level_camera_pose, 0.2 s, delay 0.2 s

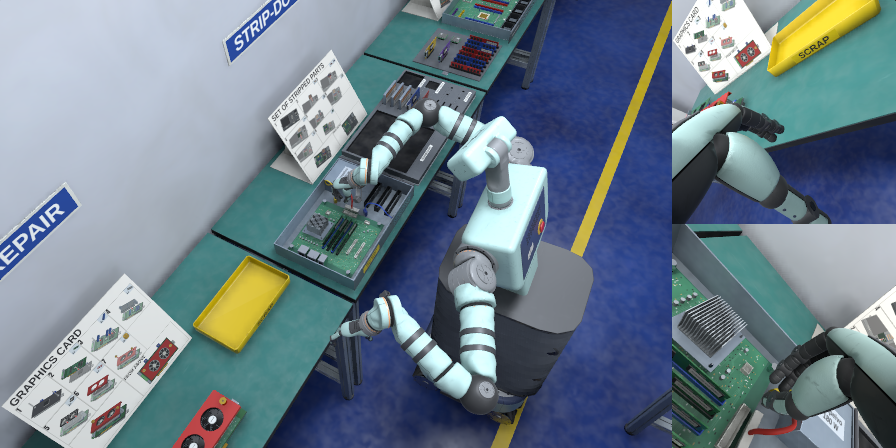R -64 1401 1137, 1 100 1, -87 0 50, 9, tips 13 29 105, 18 50 105, 3 50 106. L -40 1399 633, 0 100 0, 100 0 4, 81, tips 13 10 103, 18 -89 104, 3 -90 105. Base. Camera 1511, -5 80 59, 100 6 0
R484850534501600501413500550009t500500500i500500500m500500500 L490850408500600500600500504081t500500500i500500500m500500500 B500500500

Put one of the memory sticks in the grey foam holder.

R479861524500600501413500550009t500500499i500500501 L490850408500600500600500503081
